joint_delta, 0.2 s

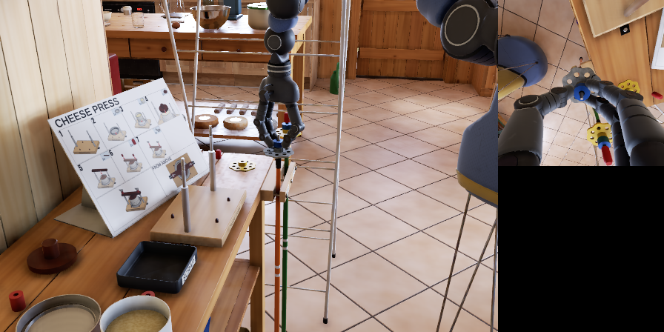R joints 15 119 -30 138 -61 9 -166, 374 -574 136, -1 0 -100, 43 -90 0, 16, tips 0 -22 176, 15 17 177, -15 17 178. Torso joints 637. Base. Camera 1031 536 630, -42 -82 -40, -89 46 -1

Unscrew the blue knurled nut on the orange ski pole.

R501501500500500502503487t500499500i500500500m500500500 B500500500
